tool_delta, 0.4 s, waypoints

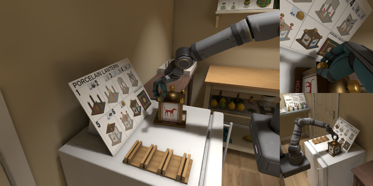R 80 328 700, 0 100 -2, -61 2 79, 12, tips 13 27 103, 19 53 105, 3 52 104. Base. Camera 459, -1 40 92, 100 3 0

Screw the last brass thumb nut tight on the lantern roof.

R500502498498499605488t505523489i498482492m501494497 B500500500
